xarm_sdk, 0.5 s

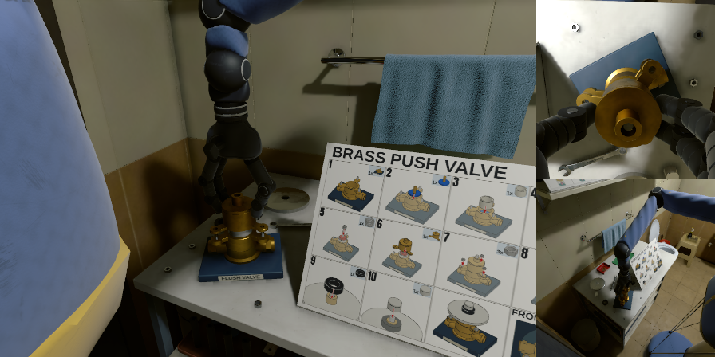R 615 17 936, 0 0 -100, 12 99 0, 58, tips 0 -40 176, 15 40 178, -15 40 178. Camera 69 -281 1276, 84 36 -42, 37 -93 -4
arm.set_servo_cartesian([615.1, 17.1, 936.3, -179.9, -0.2, 172.9])
arm.set_gripper_position(324)
arm.move_thumb(0.0, -40.3, 176.3)
arm.move_index(15.2, 40.3, 178.1)
arm.move_middle(-15.2, 40.2, 177.9)

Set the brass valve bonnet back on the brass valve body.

arm.set_servo_cartesian([615.2, 16.9, 933.1, -180.1, -0.1, 172.9])
arm.set_gripper_position(243)
arm.move_thumb(0.0, -15.7, 169.9)
arm.move_index(15.2, 20.4, 173.9)
arm.move_middle(-15.2, 20.4, 173.7)
